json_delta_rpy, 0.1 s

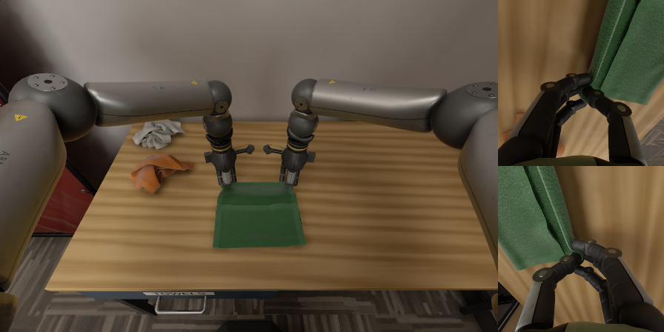R 586 -132 854, -5 3 -100, 98 -18 -6, 0, tips 0 -8 145, 23 -4 144, 0 9 148, -23 -8 142. L 585 73 855, -4 -4 -100, -98 -19 5, 2, tips 0 11 145, 23 5 144, 0 -8 148, -23 5 143. Base. Head 0 49. Camera 136 0 1443, 66 0 -75, 0 -100 0

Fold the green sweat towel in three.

{"right": {"position": {"x": -13.8, "y": -1.5, "z": 4.4}, "rotation": {"roll": 1.0, "pitch": -2.2, "yaw": 1.1}}, "left": {"position": {"x": -13.7, "y": 0.2, "z": 5.3}, "rotation": {"roll": -1.0, "pitch": -2.3, "yaw": -1.3}, "grip": 0.00}}
